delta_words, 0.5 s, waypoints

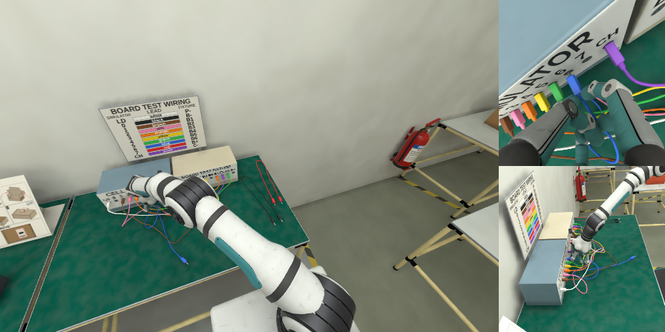R -468 797 625, -16 87 47, 29 50 -82, 39, tips 0 28 100, 10 -2 142, 16 22 109, -16 22 108, -10 -3 142. Base. Camera 1731, 0 68 73, 100 0 0

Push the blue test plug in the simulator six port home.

R left 4 up 2 away 10 open 1t500501500i489501492m500500500r500500500l507501496 B500500500
